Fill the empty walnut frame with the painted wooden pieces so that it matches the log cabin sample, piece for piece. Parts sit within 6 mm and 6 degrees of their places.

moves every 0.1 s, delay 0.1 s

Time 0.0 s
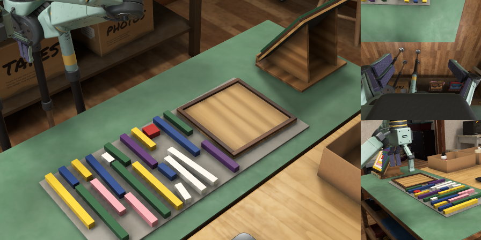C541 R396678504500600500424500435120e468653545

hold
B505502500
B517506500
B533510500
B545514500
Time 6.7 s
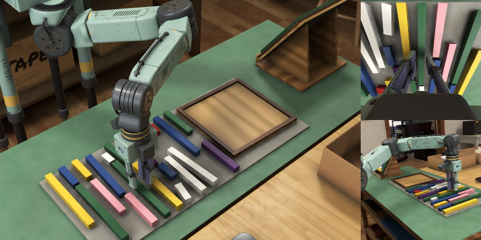C541 R478726461500600500423500436024e501671548

R501507500
R501510500e501503501
R500510499e500501500
R500506499
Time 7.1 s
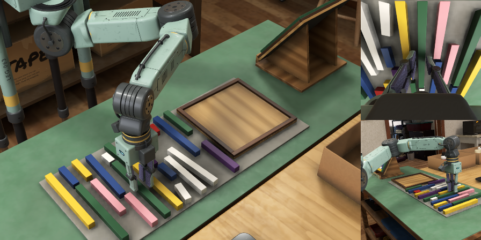C541 R478729461500600500423500436024e501672548

R500502500
hold
R500500500500500500487
hold
hold
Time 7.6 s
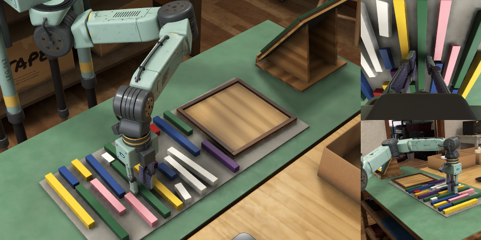C541 R478730460500600500423500436024e501672548

hold
hold
hold
hold
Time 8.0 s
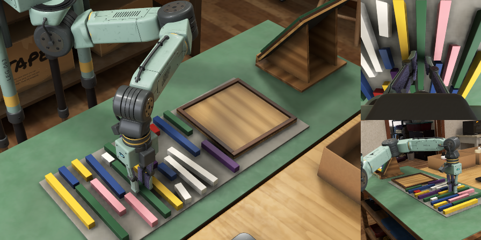C541 R478730460500600500423500436017e501672548

hold
R500494500500500500493
R500483500
R502476504
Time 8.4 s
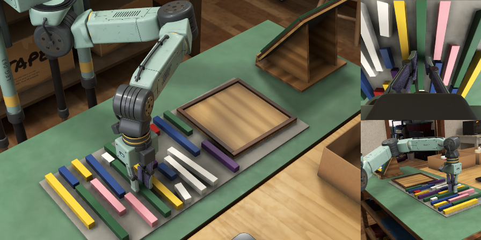C541 R478729460500600500423500436017e501672548

R507477510
R516484519
R526490530500501500500e505495534
R531494537e506498543
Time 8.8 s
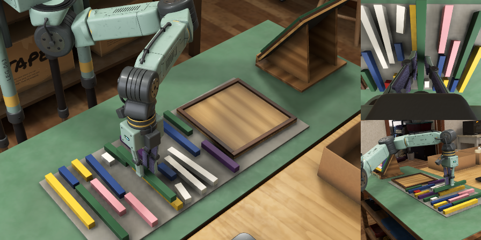C541 R483720466501600500423500436017e501669552

R534496540499501500500e505501546
R533498540e503503544
R533500539500500499500e500503542
R533500540e498503541
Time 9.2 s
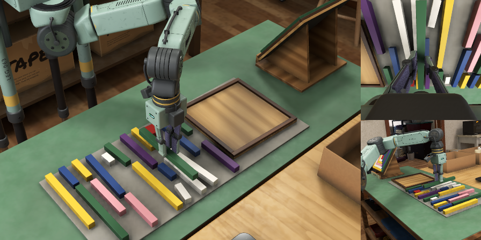C541 R496719482501600498423499437017e503669570

R533500540500501499500e497505539
R533500540e496506538
R533502539e494506537
R531504536
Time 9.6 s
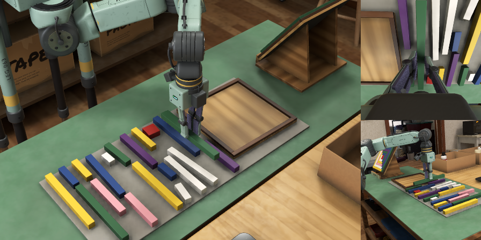C541 R510719498502600498422500437017e502671587

R527506533500501499500
R520506524
R514505517
R508503509
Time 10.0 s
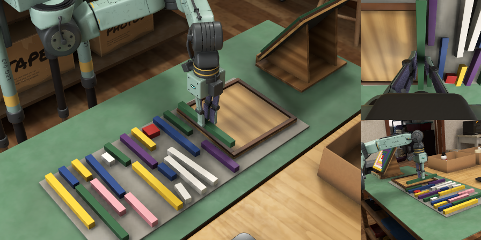C541 R520721510502600497421500438017e500675599

R503502504
hold
R500500500
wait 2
R500504500
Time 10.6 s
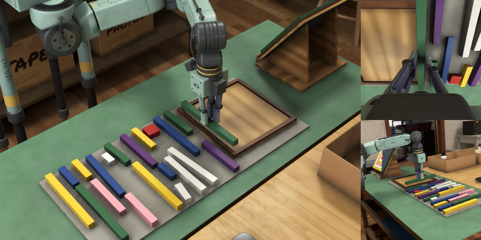C541 R522722512502600498421500438017e500675600

R500509499e500502501
R500511499e500503502
R500508500e500503502
R499504502e499502504
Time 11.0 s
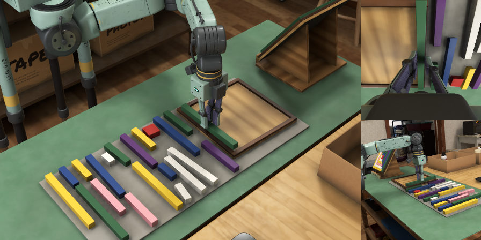C541 R522725512503600498421500438017e500676601

R498503503
R498504502501500501500
R499506501502500502500
R499506499
